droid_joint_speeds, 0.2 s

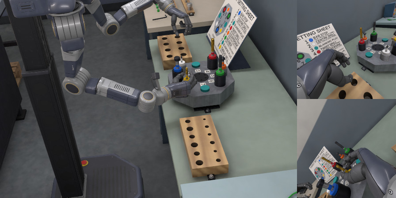R joints 80 -16 -56 82 85 -53 -18, 503 -78 935, 37 93 -2, 93 -37 -5, 19, tips 15 30 125, 25 64 126, 7 65 125, -10 42 57, -22 41 52. L joints 48 34 -25 70 66 -83 -39, 541 289 952, -1 -48 -88, -90 39 -21, 30, tips 15 -25 124, 24 -69 125, 6 -69 125, -10 -40 66, -22 -39 60. Torso joints 664. Base. Camera 302 -1462 1820, 2 81 -58, 99 -8 -9

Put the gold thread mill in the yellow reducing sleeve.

[-0.12, -0.01, 0.38, 0.35, -0.21, -0.30, 0.35, 0.62, 0.000, -0.012, 0.000, -0.005, 0.007, 0.000, 0.000, 0.007, 0.000, 0.000, -0.004, 0.020, 0.005, -0.004, 0.010, 0.00, 0.00, 0.00, 0.00, 0.00, 0.00, 0.00, 0.69, 0.000, 0.000, 0.000, 0.000, 0.000, 0.000, 0.000, 0.000, 0.000, 0.000, 0.000, 0.000, 0.000, 0.000, 0.000, 0.000, 0.000, 0.000, 0.00]
